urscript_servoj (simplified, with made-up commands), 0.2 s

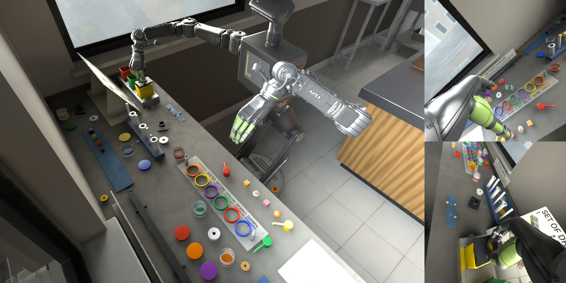R joints 92 69 -90 66 122 -73 -63, 515 -453 155, 1 0 -100, 58 82 1, 27, tips 15 25 124, 24 67 125, 5 67 125, -10 42 56, -22 42 51. L joints 121 73 -83 114 89 -92 40, 422 326 349, 0 0 -100, -100 1 0, 96, tips 15 12 123, 21 -106 124, 4 -106 125, -13 -107 122, -28 -104 102. Torso joints 457. Base. Camera 868 788 962, -38 -57 -73, -84 55 1
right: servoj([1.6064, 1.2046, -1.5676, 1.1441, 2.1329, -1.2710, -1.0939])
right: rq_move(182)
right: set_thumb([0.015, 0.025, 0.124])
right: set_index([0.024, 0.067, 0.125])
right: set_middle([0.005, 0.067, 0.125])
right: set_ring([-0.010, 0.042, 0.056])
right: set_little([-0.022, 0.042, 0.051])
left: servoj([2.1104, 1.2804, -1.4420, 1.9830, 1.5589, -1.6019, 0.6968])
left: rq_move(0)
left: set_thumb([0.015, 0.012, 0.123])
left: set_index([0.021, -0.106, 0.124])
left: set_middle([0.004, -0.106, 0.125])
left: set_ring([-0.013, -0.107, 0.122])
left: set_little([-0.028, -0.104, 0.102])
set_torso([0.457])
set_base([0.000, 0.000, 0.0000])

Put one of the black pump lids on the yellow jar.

right: servoj([1.6007, 1.1942, -1.5651, 1.1087, 2.1304, -1.2838, -1.1104])
right: rq_move(221)
right: set_thumb([0.017, 0.044, 0.118])
right: set_index([0.023, 0.056, 0.122])
right: set_middle([0.006, 0.058, 0.122])
right: set_little([-0.021, 0.041, 0.051])
set_base([0.000, 0.000, -0.0002])
